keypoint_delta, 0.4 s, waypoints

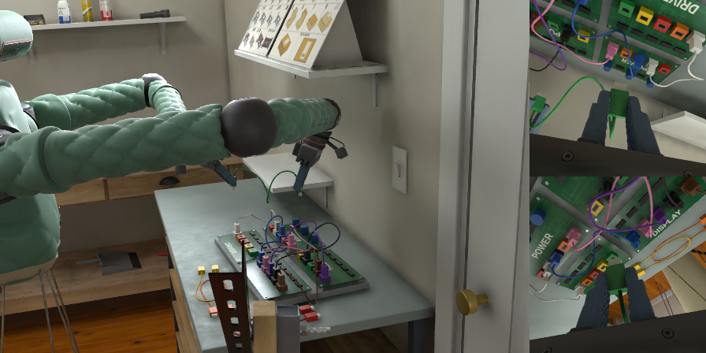R 68 490 1595, -36 93 2, -27 -9 -96, 19. L -125 484 1662, 61 77 17, -40 12 91, 19. Base. Camera 745, -1 28 96, 100 5 0

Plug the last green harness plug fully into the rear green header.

R542534469467487458488490493 L504578474519486494501494527 B500500500
